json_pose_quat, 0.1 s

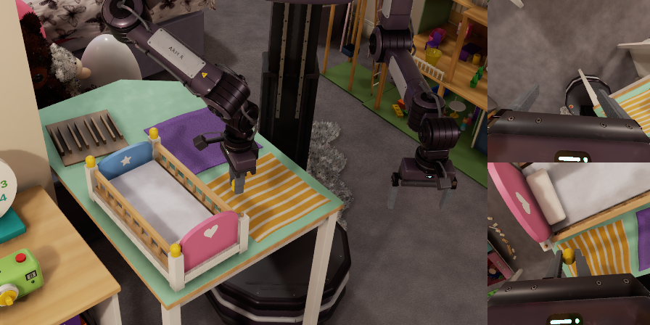R 404 -152 909, 0 0 -100, -93 -36 0, 22. L 450 264 909, 0 -1 -100, 0 -100 1, 110. Base. Camera 1531 -169 1964, -75 2 -66, 0 100 4
{"right": {"position": [0.404, -0.152, 0.909], "rotation": [0.000, 0.824, -0.566, -0.001], "gripper": 0.022}, "left": {"position": [0.450, 0.264, 0.909], "rotation": [0.004, 1.000, -0.001, -0.001], "gripper": 0.110}, "base": [0.000, 0.000, 0.000]}

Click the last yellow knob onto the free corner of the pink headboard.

{"right": {"position": [0.440, -0.139, 0.910], "rotation": [-0.002, 0.849, -0.528, 0.002], "gripper": 0.000}, "left": {"position": [0.450, 0.265, 0.908]}}
